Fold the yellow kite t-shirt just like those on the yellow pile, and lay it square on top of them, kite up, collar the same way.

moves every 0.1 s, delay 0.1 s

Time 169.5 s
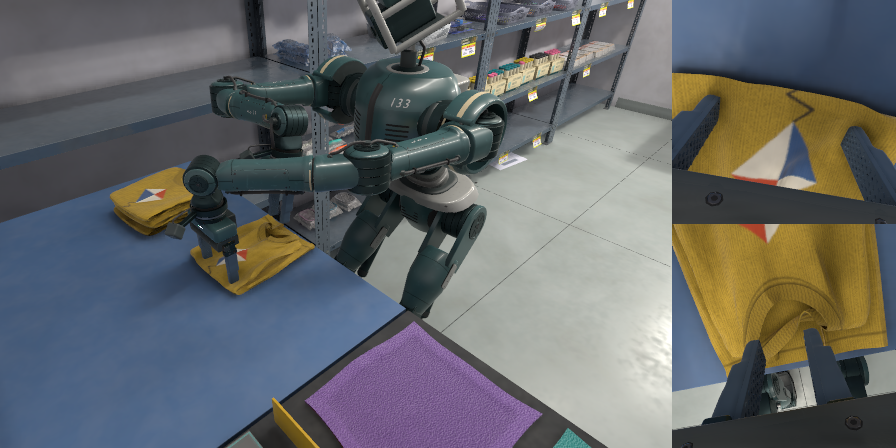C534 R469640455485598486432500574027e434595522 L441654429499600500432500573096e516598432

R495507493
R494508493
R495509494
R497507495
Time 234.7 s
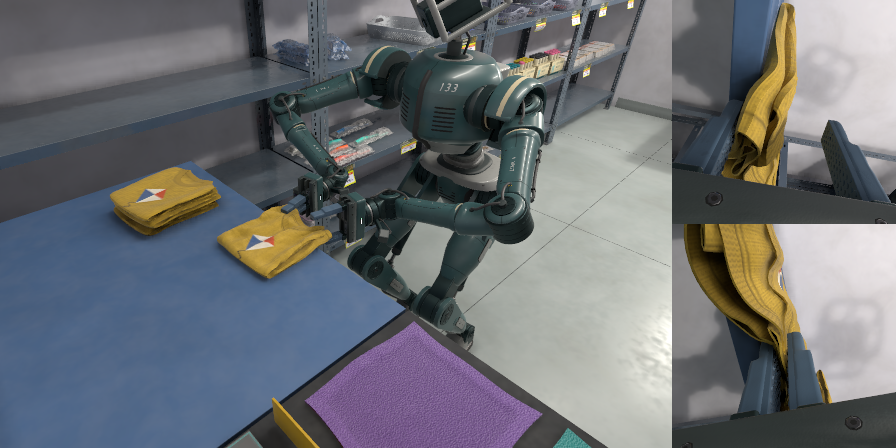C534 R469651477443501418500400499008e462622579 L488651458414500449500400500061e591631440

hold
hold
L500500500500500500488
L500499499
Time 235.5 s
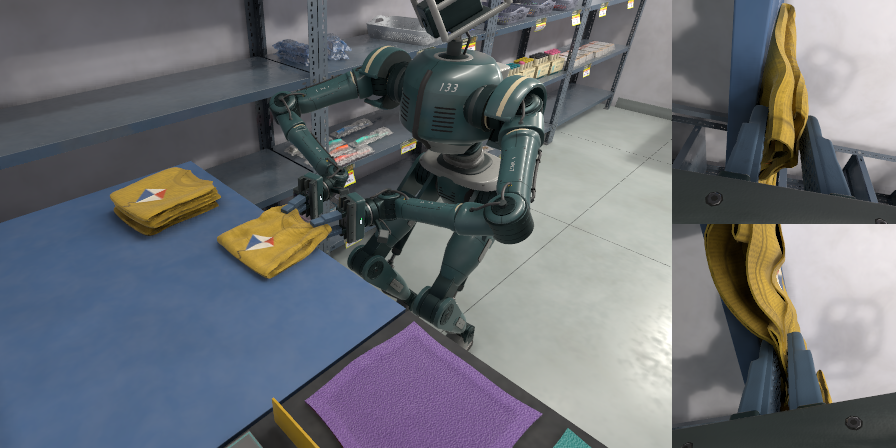C534 R469651477443501418500400499008e462622579 L487651458414500449500400500025e591631440

hold
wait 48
L499500499500500500474
L498501498
L499501498
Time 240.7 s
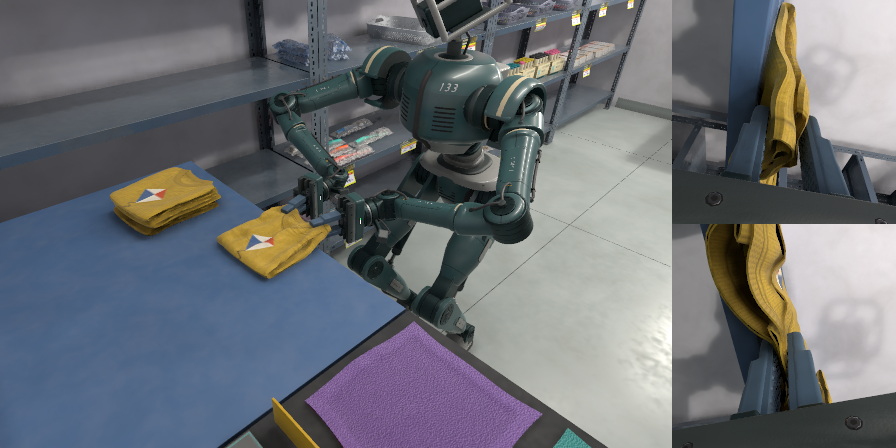C534 R469651477443501418500400499008e462622579 L487651458414500449500400500020e591631440

hold
hold
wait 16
R500500500500500500506
hold
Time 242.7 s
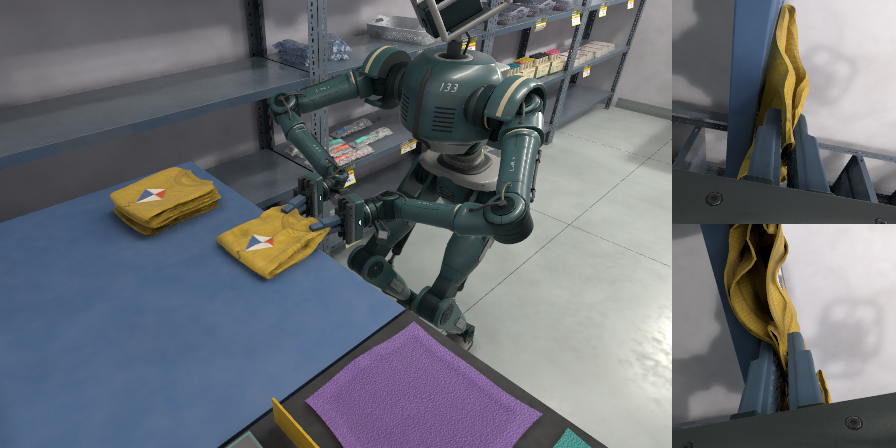C534 R469651477443501418500400499008e462622579 L487651457414500449500400500006e591631440

R500500500500500500494
R500500500500500500493
R500500500500500500495
hold
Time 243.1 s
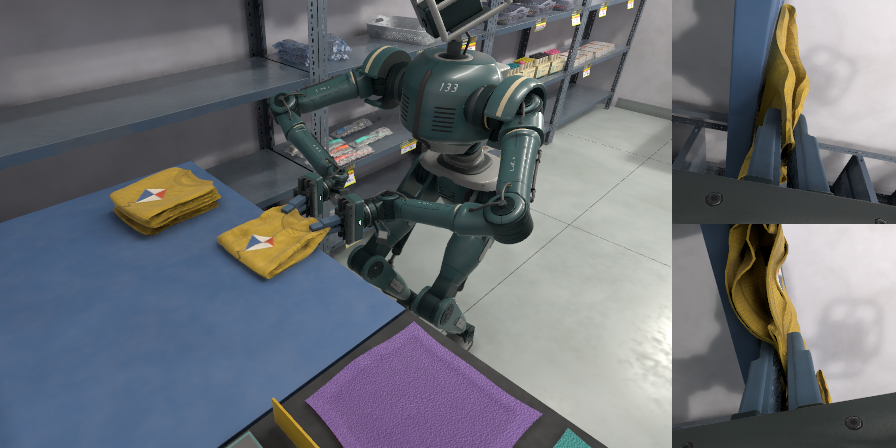C534 R469651477443501418500400499007e462622579 L487651457414500449500400500006e591631440

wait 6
R499498500 L500498499501500500500
R499495500500500499500 L500496498
R498491500501499498500 L500491497502501499500e502489495
R497488500502498498500 L500488496502502498500
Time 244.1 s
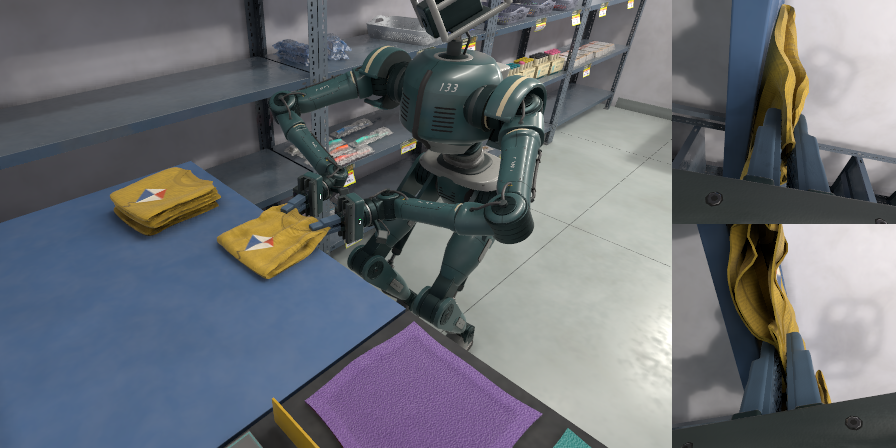C534 R469650477443501418499400499006e462621579 L487650457414501449500400500006e591630440

R496482499502497497500 L500483495503503497500
R496479498503498496500e495479506 L499480494504502496500
R495476497504499495500 L497476494504501495500
R495476496505500495500 L495476494505500495500
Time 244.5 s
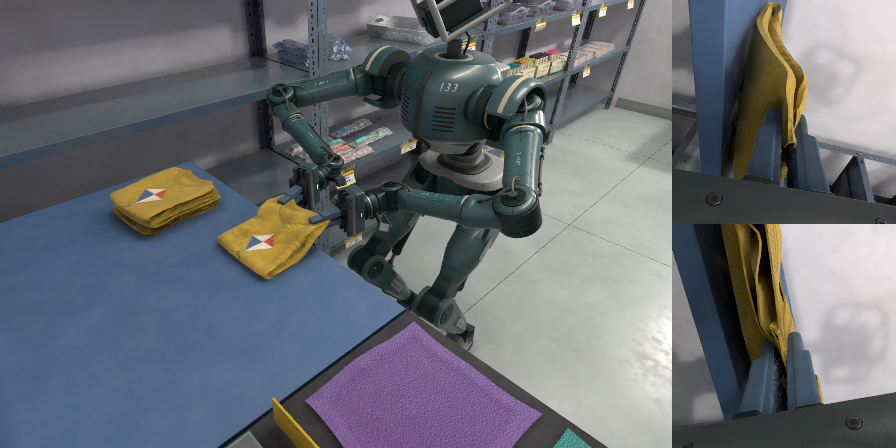C534 R467643476446506416495400496006e460615582 L487644455412506452496400495006e593624437

R494475495505500495500 L494476495505500495500
R494475495505500495500 L494475495505500495500
R493475495505500495500 L494475495505500494500
R493475494505500495500 L494475495505500494500e497475497
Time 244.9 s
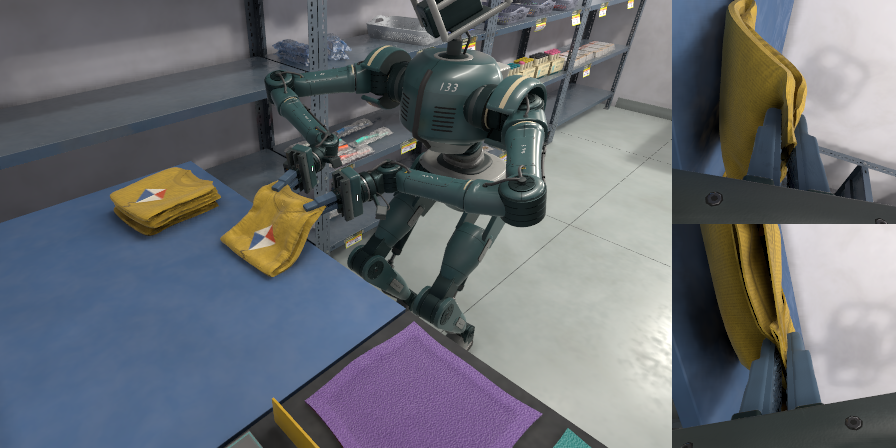C534 R465633474447516417488401489006e459606583 L484633453413516453488401488006e593616435

R492476493504500495500e500475499 L493476494504500495500e496475498
R492476493504501495500 L492476493504500495500
R492477493504501495500 L492477492505500495500
R491477493505500495500 L492477492505500495500
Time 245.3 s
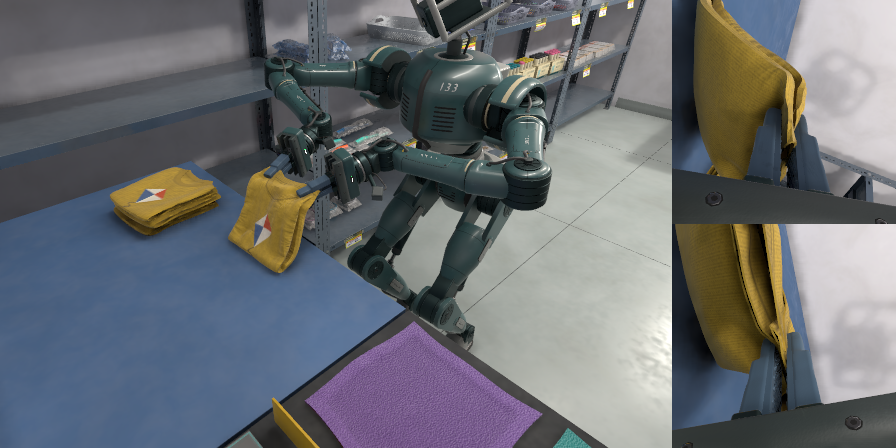C534 R462623471448525418481403483006e459596583 L481623450415526455481404482006e591606434

R490477492505500495500 L491477491504500495500
R490476492504500495500 L490477491504500495500
R490478492504500495500 L491477490504500495500
R490478492504500495500 L491477491504500496500
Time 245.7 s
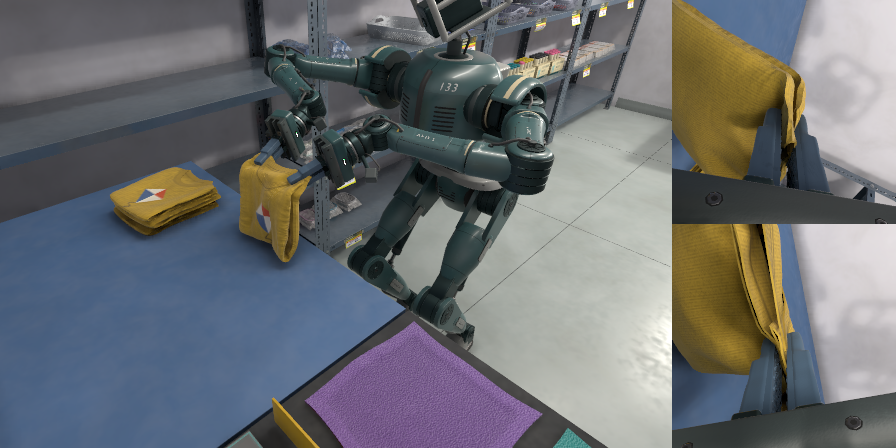C534 R459613468450534420474406476006e460588582 L478613447417535457474407476006e590598434

R490477491504500496500 L491478491504499496500
R490477491504500496500e506481494 L490478491504499496500
R491478492504500496500e507481493 L491478491504500496500
R491479493503500496500 L492479492503500496500
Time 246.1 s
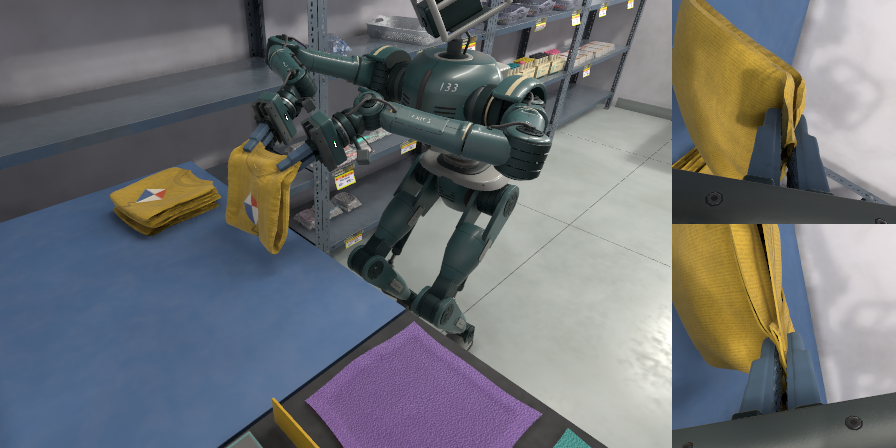C534 R455604464453542422468410471006e462581579 L474604443419542459469410470006e587591436

R492483494502501497500 L493483493502500497500
R494487496502501498500 L494487495502500498500e496488504
R496491497502500499500 L496492495502500498500e497491503
R498494498 L498494497
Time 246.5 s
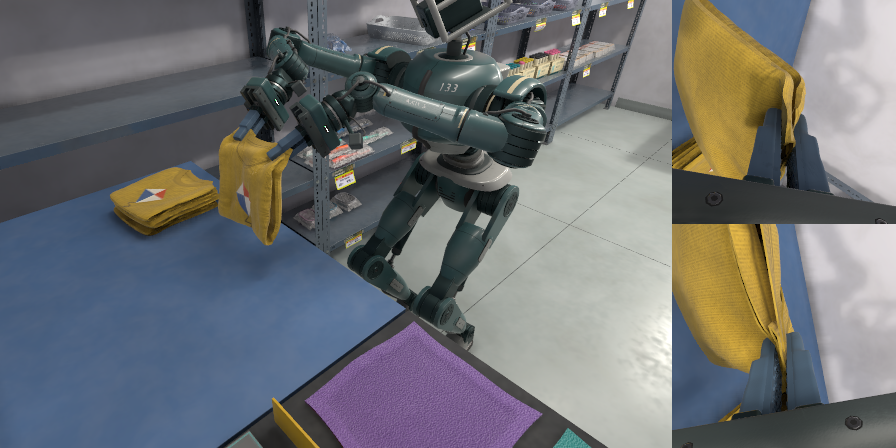C534 R451597462455547424464413467006e464576577 L470597440421547461465413466006e584586438

R498498499
L500499500
hold
hold
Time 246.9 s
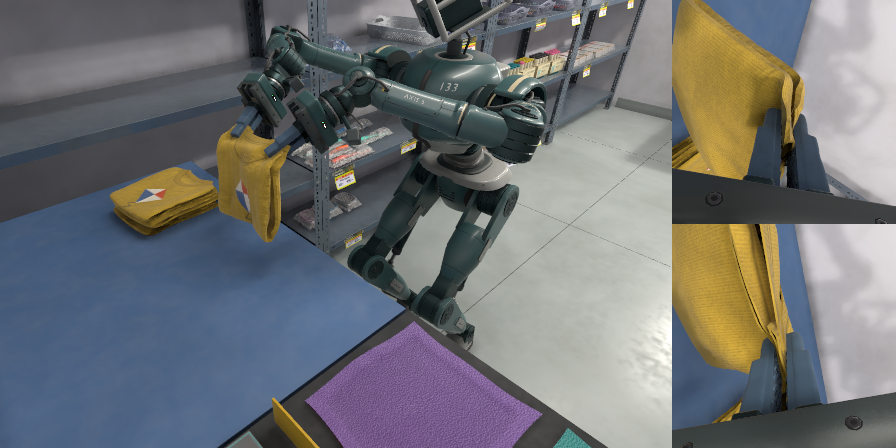C534 R451595461455548424463413467006e465575576 L470595440421548461464413466006e583585439

hold
hold
hold
hold
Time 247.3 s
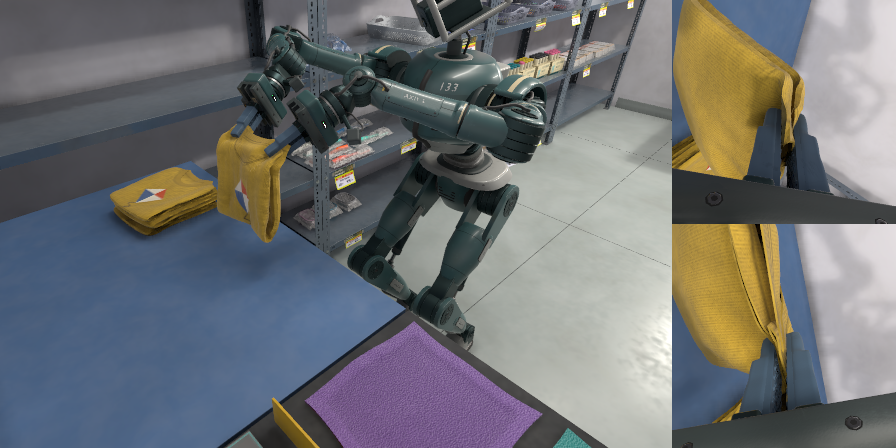C534 R451595461455548424463413467006e465575576 L470595440421548461464413466006e583585439

hold
hold
hold
hold
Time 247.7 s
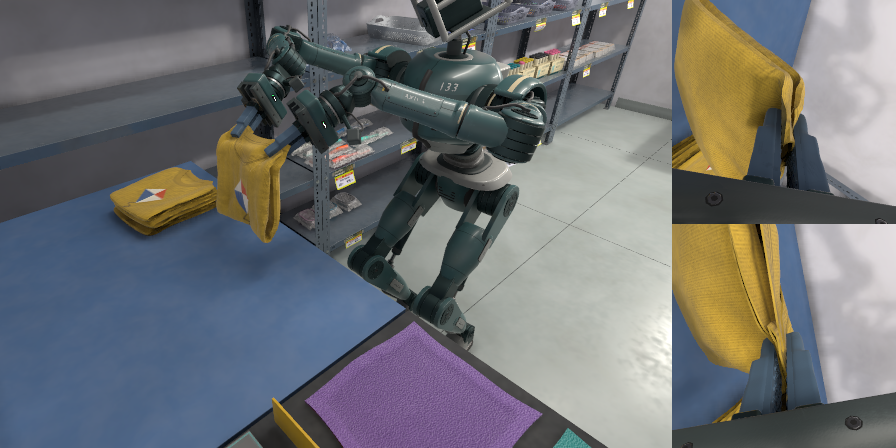C534 R451595461455548424463413467006e465575576 L470595440421548461464413466006e583585439

Re497510498
R501500500e494522496
Re493529493
Re494531492
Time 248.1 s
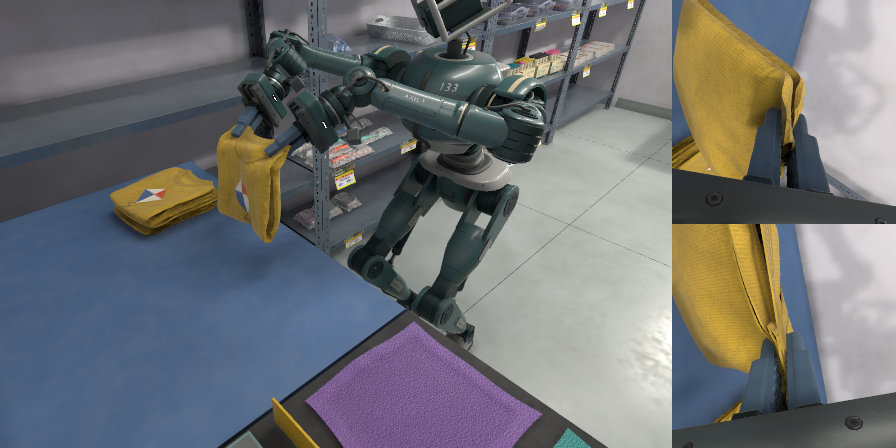C534 R451595461455548424463413467006e464579575 L470595440421548461464413466006e583585439

Re495533492
R500500499e497533490
Re499532489
Re501531487 Le501499500
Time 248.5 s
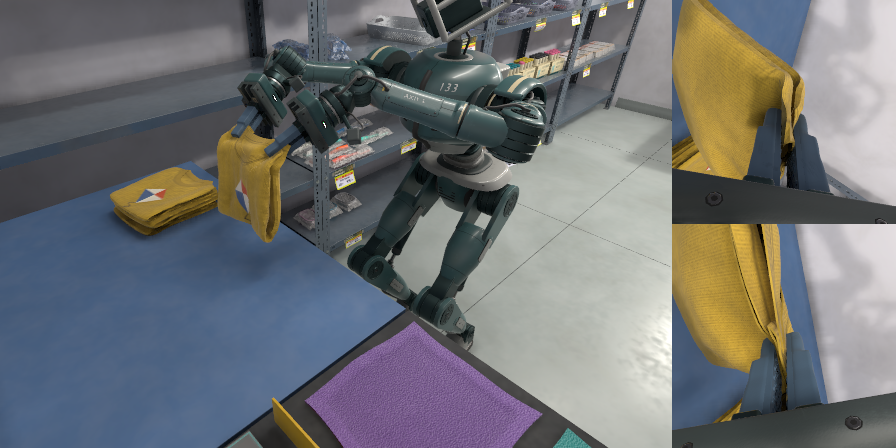C534 R451595461455548424463413467006e462593572 L470595440421548461464413466006e583585439

R501500500e504531486 Le501500500
Re506532484
Re508531483
Re510530482
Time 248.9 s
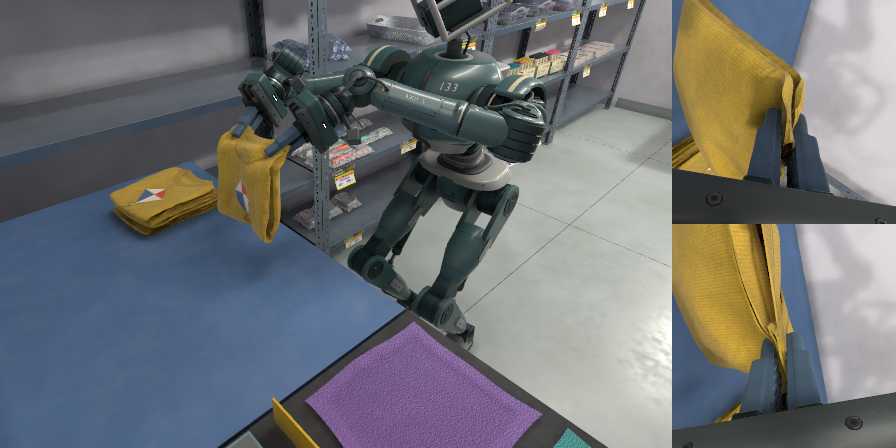C534 R451595461455548425463413467006e463606566 L470595440421548461464413466006e584584439

R501500499e512528481
R501500499e512523483
Re507513491
hold
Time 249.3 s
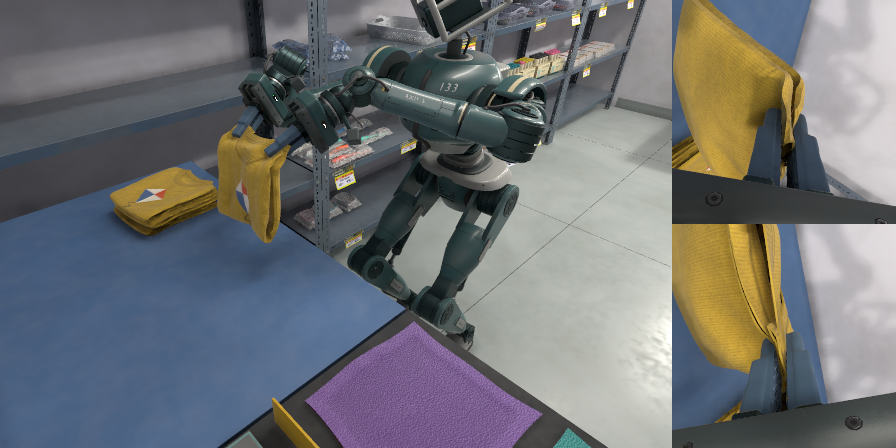C534 R451595461455548425463413467006e468617559 L470595440421548461464413466006e584585439

hold
R500500500500500499500
hold
hold
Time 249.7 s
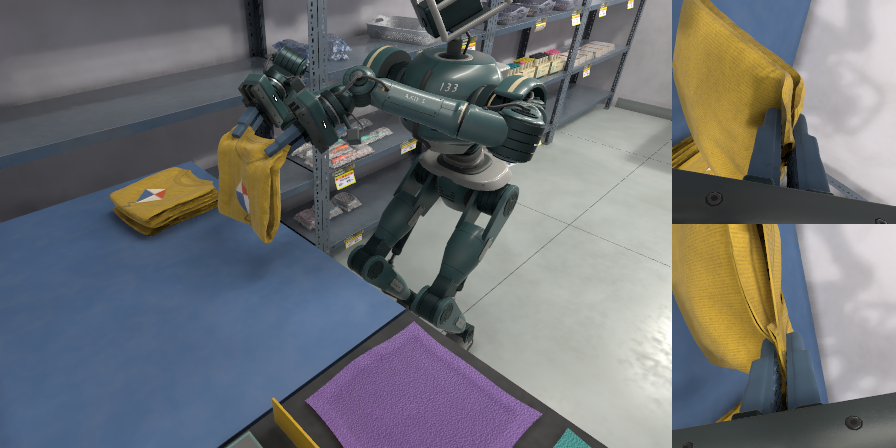C534 R451595461455548425463413467006e468618558 L470595440421548461464413466006e584585439

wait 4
B506501495
B519502484
B535504472
R498502499 B548505461
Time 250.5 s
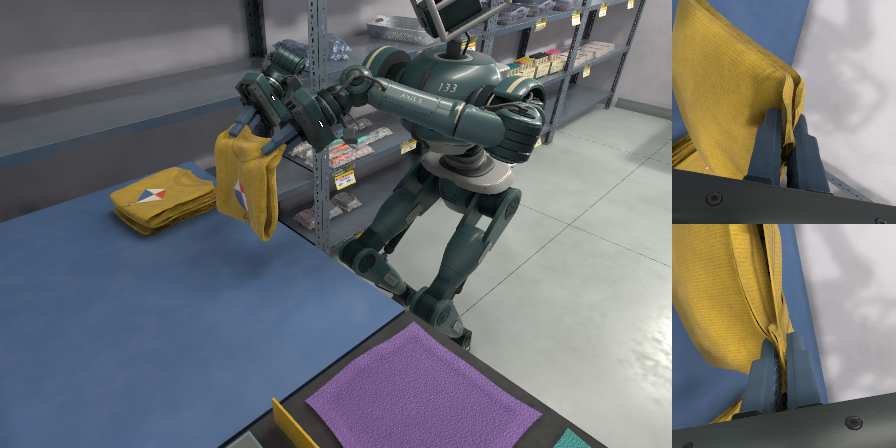C534 R448594461454548425463413468006e466618558 L466594440421548463463413467006e579585436

B556505454
B559505451
B557505453
B550505459
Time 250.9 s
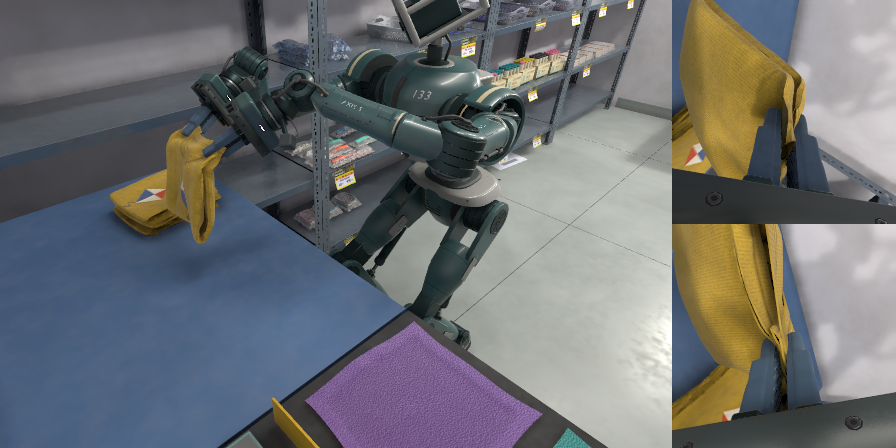C534 R421595463445548432458413472006e452618557 L437595439417548473459413471006e549585422

B539504468
B524502480
hold
hold
